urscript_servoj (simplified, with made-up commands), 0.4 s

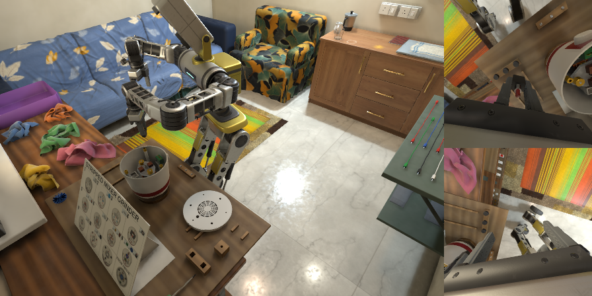R joints 96 56 -71 133 -71 105 -55, 299 -191 289, 0 0 -100, -71 -70 0, 102. L joints 98 24 -93 105 -83 88 49, 394 43 216, 0 -1 -100, 53 85 0, 25. Torso joints 398. Base. Camera 546 1040 927, -37 -65 -67, -86 52 -3
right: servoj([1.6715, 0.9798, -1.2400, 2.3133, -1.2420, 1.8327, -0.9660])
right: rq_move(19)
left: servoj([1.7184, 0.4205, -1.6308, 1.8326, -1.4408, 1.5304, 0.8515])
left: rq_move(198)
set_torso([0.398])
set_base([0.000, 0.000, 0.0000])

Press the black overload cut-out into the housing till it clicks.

left: servoj([1.8118, 0.5846, -1.6218, 1.7328, -1.3554, 1.6175, 0.8793])
left: rq_move(220)
set_base([0.000, 0.000, -0.0001])
